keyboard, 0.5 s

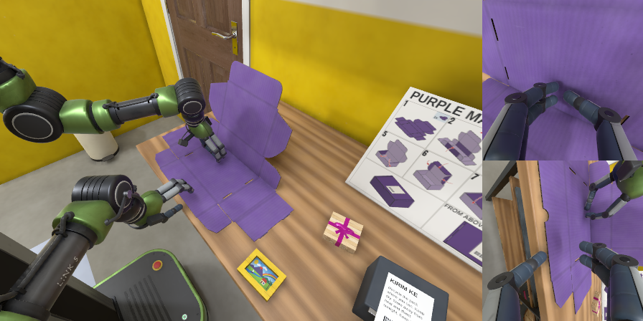R -180 512 359, 49 58 66, 45 -81 37, 49, tips 0 -33 146, 12 33 146, -12 33 146. L -98 531 546, 41 90 -17, -60 40 69, 7, tips 0 10 143, 12 -14 147, -12 -14 147. Base. Camera 1371, -2 71 70, 100 3 0

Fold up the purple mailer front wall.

R> d15 r3 w12 z2 thumb 0 -1 0 L> z19 thumb 0 6 2
